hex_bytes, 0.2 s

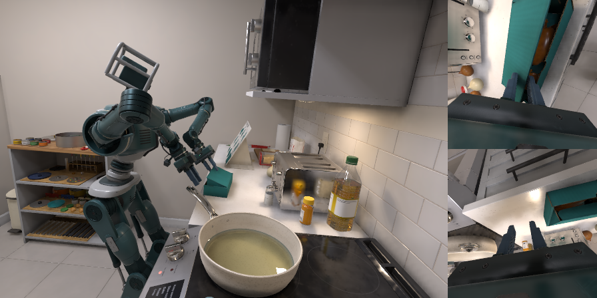R -89 373 918, 58 81 -9, 15 0 99, 30. L -27 391 1121, 61 78 -10, -77 62 12, 21. Base. Camera 470, 1 24 97, 100 -6 0

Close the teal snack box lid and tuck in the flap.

800800800800800800BA17F38127F574B7EF8099E7800800800
